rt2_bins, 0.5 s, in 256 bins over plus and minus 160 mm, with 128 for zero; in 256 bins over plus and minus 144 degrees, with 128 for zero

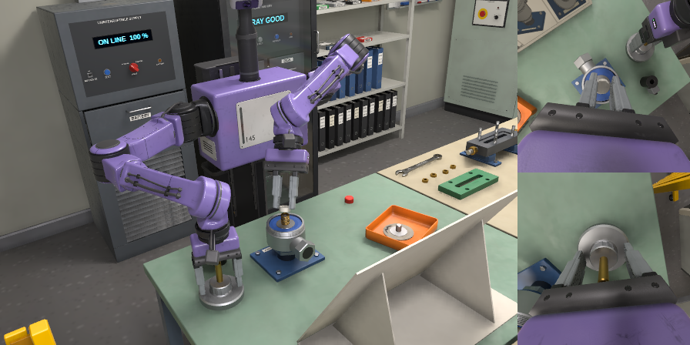R 536 -393 36, 0 0 -100, -30 -95 0, 70. L 516 -203 155, 37 -38 -85, -71 -70 0, 25. Camera 1247 -690 666, -78 45 -44, 53 85 -7

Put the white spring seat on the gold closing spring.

0 128 128 128 128 128 128 65 128 129 119 128 128 128 254
